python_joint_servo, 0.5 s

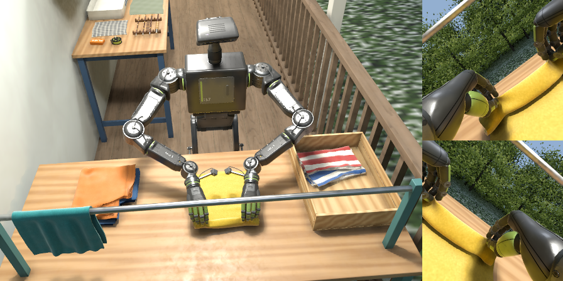R joints 72 33 -102 91 -13 -50 105, 642 -91 859, 59 12 -80, 79 14 60, 0, tips 17 44 122, 22 57 126, 4 55 125, -13 50 122, -28 52 109. L joints 76 30 -107 91 -11 -52 109, 639 74 858, 59 -12 -80, -79 13 -60, 0, tips 16 -43 122, 21 -59 126, 4 -56 124, -12 -52 121, -28 -55 109. Torso joints 391. Base. Camera 1586 -81 2119, -75 2 -66, 6 100 -3
right.servo_j([1.265, 0.576, -1.782, 1.590, -0.224, -0.866, 1.828])
right.gripper.move(0.000)
right.move_thumb(0.017, 0.044, 0.122)
right.move_index(0.022, 0.057, 0.126)
right.move_middle(0.004, 0.055, 0.125)
right.move_ring(-0.013, 0.050, 0.122)
right.move_little(-0.028, 0.052, 0.109)
left.servo_j([1.328, 0.522, -1.876, 1.584, -0.196, -0.906, 1.901])
left.gripper.move(0.000)
left.move_thumb(0.016, -0.043, 0.122)
left.move_index(0.021, -0.059, 0.126)
left.move_middle(0.004, -0.056, 0.124)
left.move_ring(-0.012, -0.052, 0.121)
left.move_little(-0.028, -0.055, 0.109)
torso.move(0.391)
base.move(0.000, 0.000, 0.000)

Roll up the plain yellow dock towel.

right.servo_j([1.197, 0.603, -1.790, 1.674, -0.421, -0.987, 1.906])
right.move_thumb(0.017, 0.059, 0.116)
right.move_index(0.021, 0.045, 0.121)
right.move_middle(0.004, 0.050, 0.122)
left.servo_j([1.253, 0.552, -1.866, 1.666, -0.383, -1.024, 1.957])
left.move_thumb(0.017, -0.058, 0.116)
left.move_index(0.020, -0.047, 0.121)
left.move_middle(0.004, -0.053, 0.123)
left.move_ring(-0.012, -0.053, 0.121)
